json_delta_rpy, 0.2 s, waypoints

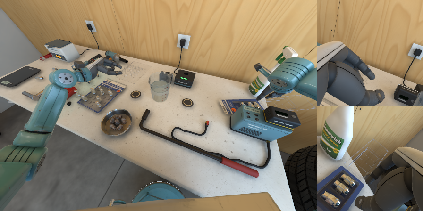R 493 -523 133, 18 -7 -98, 9 -99 8, 16, tips 15 25 124, 15 69 126, 6 43 74. L 668 157 198, 20 -87 -46, -98 -14 -15, 13, tips 15 -27 124, 15 -67 126, 7 -43 75. Base. Head -4 52. Camera 193 -5 500, 62 -4 -79, -7 -100 0

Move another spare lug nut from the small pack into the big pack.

{"right": {"position": {"x": 0.1, "y": -0.1, "z": -0.1}, "thumb": {"thumb_x": 0.0, "thumb_y": -0.2, "thumb_z": 0.0}, "index": {"index_x": 0.2, "index_y": 0.0, "index_z": 0.5}, "middle": {"middle_x": -0.3, "middle_y": 0.4, "middle_z": 0.1}}, "left": {"position": {"x": 4.3, "y": -1.5, "z": 6.7}, "rotation": {"roll": -3.6, "pitch": 3.9, "yaw": 3.4}, "thumb": {"thumb_x": 0.1, "thumb_y": 0.1, "thumb_z": 0.0}, "index": {"index_x": -0.2, "index_y": -0.1, "index_z": 0.0}, "middle": {"middle_x": 0.0, "middle_y": 0.0, "middle_z": 0.2}}, "base": {"forward": 0.0, "left": 0.1, "turn_left": 0.0}}
